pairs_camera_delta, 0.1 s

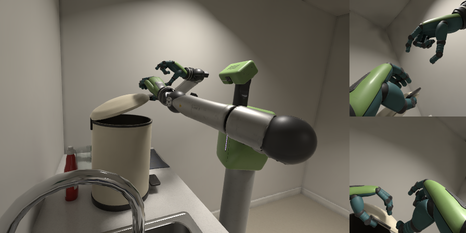R -58 -184 804, -74 58 -34, -43 -80 -43, 46, tips 15 6 122, 15 89 123, 6 44 74, -10 40 66, -21 39 59. L -107 -104 761, -52 24 82, 26 96 -12, 34, tips 15 -22 124, 21 -71 125, 4 -71 125, -12 -72 122, -27 -74 109. Camera 496, 7 -98 -17

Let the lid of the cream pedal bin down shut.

R: position x=-1 y=+0 z=+0 rotation rx=+0.0 ry=+0.0 rz=+0.0 grip=+1 thumb thumb_x=+0 thumb_y=-1 thumb_z=+1 index index_x=+0 index_y=+0 index_z=+0 middle middle_x=+0 middle_y=+0 middle_z=-1 ring ring_x=+0 ring_y=+0 ring_z=+0 little little_x=+1 little_y=+0 little_z=-1 | L: position x=+12 y=+43 z=+16 rotation rx=-2.3 ry=+0.1 rz=+4.6 grip=-1 thumb thumb_x=+0 thumb_y=+0 thumb_z=+0 index index_x=+0 index_y=+1 index_z=+0 little little_x=+0 little_y=+0 little_z=+0
